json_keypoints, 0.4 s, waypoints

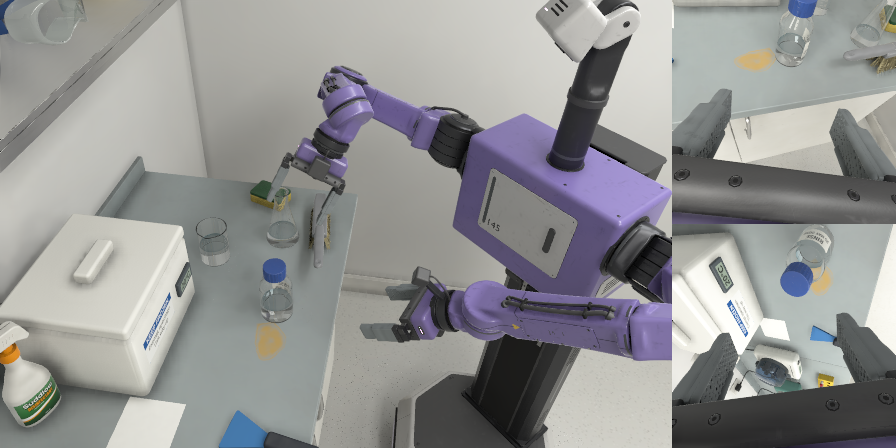R 466 -276 275, 52 -4 -85, -64 65 -42, 94. L 436 -46 165, 34 -78 -53, -92 -40 0, 94. Camera 923 433 958, -47 -60 -65, -80 60 3
{"right": {"points": [403.6, -270.9, 377.5, 502.5, -312.6, 299.2, 430.0, -238.9, 251.3]}, "left": {"points": [395.7, 47.2, 228.6, 384.2, -68.9, 165.2, 488.3, -23.4, 164.8]}}

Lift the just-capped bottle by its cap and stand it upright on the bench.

{"right": {"points": [392.7, -270.5, 382.9, 495.8, -312.2, 310.3, 426.1, -238.7, 258.3]}, "left": {"points": [396.3, 47.3, 228.3, 384.9, -68.8, 164.9, 489.0, -23.2, 164.6]}}
